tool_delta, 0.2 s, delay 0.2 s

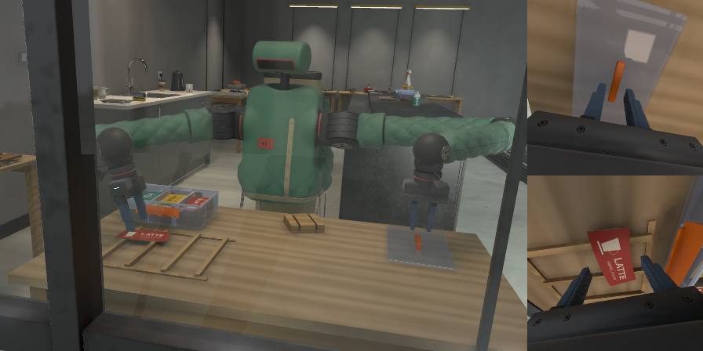R -319 417 1105, 25 97 -2, 11 -1 99, 79. L 438 407 1118, 0 100 0, -97 0 25, 30. Base. Camera 1271, 1 25 97, 100 -4 0

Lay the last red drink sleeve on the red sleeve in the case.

R503500500 L500502500500500500500 B500500500
